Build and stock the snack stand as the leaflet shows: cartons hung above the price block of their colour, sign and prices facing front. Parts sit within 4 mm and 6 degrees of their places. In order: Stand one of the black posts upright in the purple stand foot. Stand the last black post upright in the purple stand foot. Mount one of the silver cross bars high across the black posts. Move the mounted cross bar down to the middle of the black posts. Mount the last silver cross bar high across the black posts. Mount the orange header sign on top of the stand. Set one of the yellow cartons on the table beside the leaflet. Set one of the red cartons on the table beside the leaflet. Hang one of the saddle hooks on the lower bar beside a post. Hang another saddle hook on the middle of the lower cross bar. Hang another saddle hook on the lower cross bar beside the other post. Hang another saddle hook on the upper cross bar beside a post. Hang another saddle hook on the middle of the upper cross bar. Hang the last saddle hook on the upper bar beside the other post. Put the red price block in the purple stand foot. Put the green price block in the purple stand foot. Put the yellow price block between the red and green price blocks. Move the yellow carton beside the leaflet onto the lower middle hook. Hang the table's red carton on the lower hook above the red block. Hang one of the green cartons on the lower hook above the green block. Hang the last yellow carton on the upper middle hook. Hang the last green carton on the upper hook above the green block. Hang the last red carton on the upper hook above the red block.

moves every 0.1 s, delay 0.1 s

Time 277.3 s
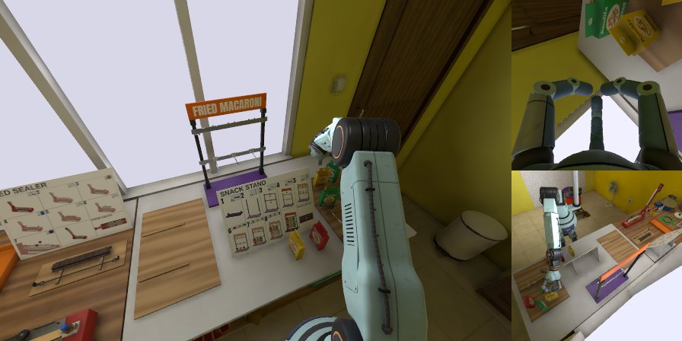C541 R586646445528570565415550484013t500485632i513507632m487507633e556555332

R545516492503496503500
R544518488502496504500
R541519485501496506500
R539520480499496508500
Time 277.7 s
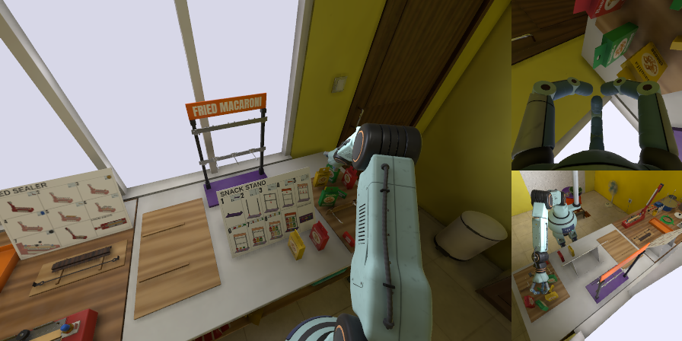C541 R605654442521568571414547481013t500485632i513507632m487507633e569559332

R539521473497496509500
R539523467496496510500
R539523460495496512500
R538522455493496512500
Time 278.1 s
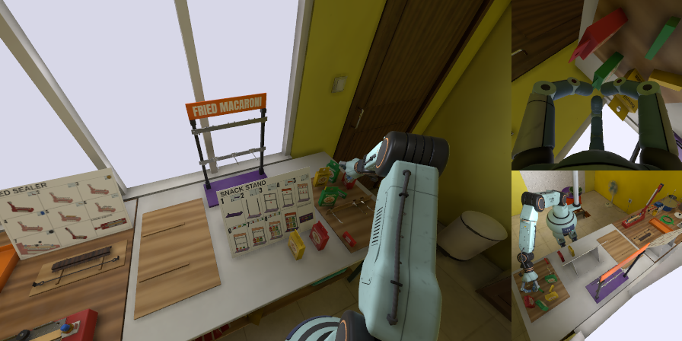C541 R621663431508572569410534475013t500485632i513507632m487507633e583563329

R537521450491496513500
R534521448489496513500
R530523448488497511500
R523527457490498509500
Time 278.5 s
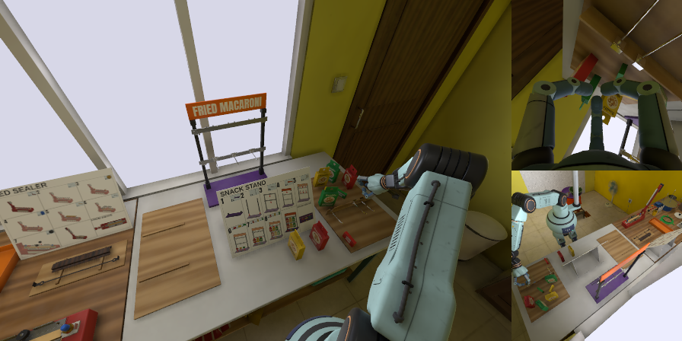C541 R636672410490579560407513467013t500485632i513507632m487507633e598567322

R513534471493499506500
R505533485495499503500
R501522495
R501512499
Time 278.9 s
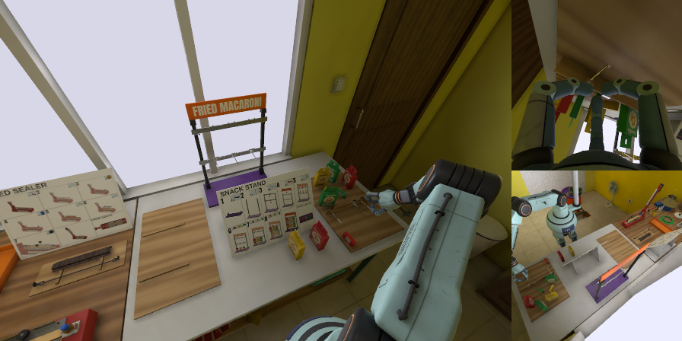C541 R642685396480584550407500464013t500485632i513507632m487507633e606575320

R500505500500500500500
hold
hold
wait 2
R500506501
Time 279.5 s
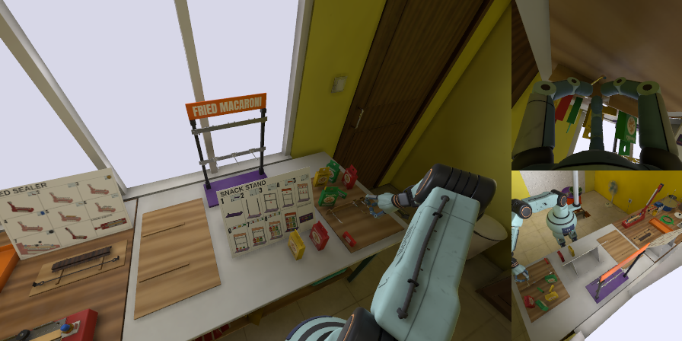C541 R642689396480584550407500464013t500485632i513507632m487507633e607578320

R500511502
R500513502
R500510501
R500508500
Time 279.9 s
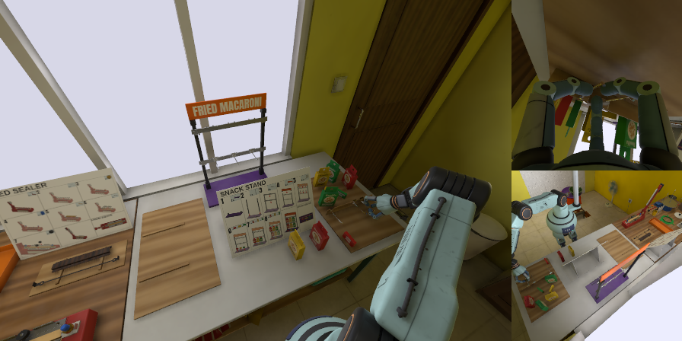C541 R642692396480585550407500464013t500485632i513507632m487507633e608581321

R500504500
hold
hold
R500500500
